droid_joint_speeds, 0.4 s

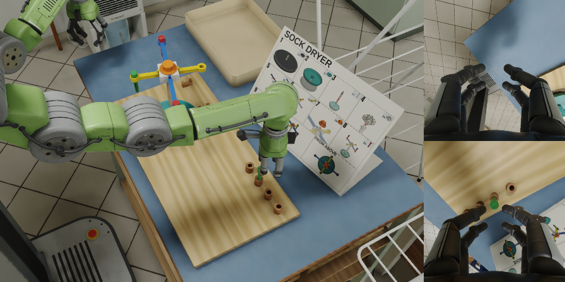R joints 9 37 20 34 144 110 75, 643 -289 113, 0 0 -100, 50 87 0, 27, tips 18 -21 147, 18 21 147, -18 22 146, -18 -21 147. L joints 30 -25 59 78 120 148 -126, 384 374 155, 0 0 -100, 82 -58 0, 31, tips 19 24 147, 18 -24 147, -18 -24 147, -18 24 147. Torso joints 847. Base. Camera 190 -810 1108, 29 53 -80, 88 -47 0

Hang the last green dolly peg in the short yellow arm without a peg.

[0.00, 0.10, -0.16, -0.08, 0.08, -0.16, 0.10, 0.79, 0.000, 0.000, 0.000, 0.000, 0.000, 0.000, 0.000, 0.000, 0.000, 0.000, 0.000, 0.000, 0.00, 0.00, 0.00, 0.00, 0.00, 0.00, 0.00, 0.75, 0.000, 0.000, 0.000, 0.000, 0.000, 0.000, 0.000, 0.000, 0.000, 0.000, 0.000, 0.000, 0.000, 0.000, 0.000, 0.000]
